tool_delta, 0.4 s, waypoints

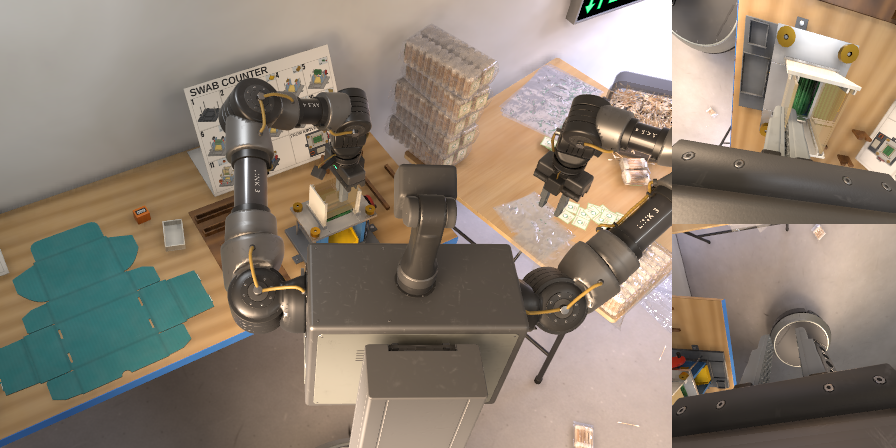R 544 1245 1110, 0 100 0, 73 0 -68, 29. L 88 1358 1222, 0 100 0, -50 1 86, 2. Base. Camera 1557, 4 77 64, 100 -5 0

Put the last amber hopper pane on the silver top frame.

R500500500 L500500524500500500498 B500500500
